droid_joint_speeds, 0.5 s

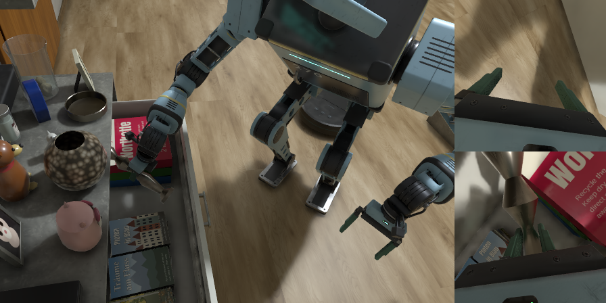R joints 51 37 -21 89 13 -80 101, 512 -448 213, 12 -36 -93, -98 -17 -6, 31. L joints 8 39 2 134 35 -64 26, 369 298 316, 35 -24 -91, 0 -97 25, 110. Torso joints 27. Camera 1078 227 1214, -61 -34 -71, -56 83 8

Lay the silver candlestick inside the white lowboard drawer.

[0.20, -0.02, -0.12, -0.47, 0.49, 0.32, -0.81, 1.00, 0.00, 0.00, 0.00, 0.00, 0.00, 0.00, 0.00, 0.00, 0.000]
